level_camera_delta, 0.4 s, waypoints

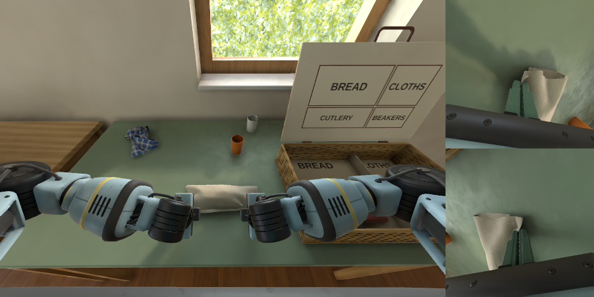R 95 507 205, 0 90 43, 1 43 -90, 2. L -111 508 206, -1 90 43, -1 -43 90, 2. Base. Head 0 45. Camera 530, 0 70 71, 100 0 0

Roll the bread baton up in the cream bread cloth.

R500500497499501500503 L499500496498501500503 B500500500 E500501
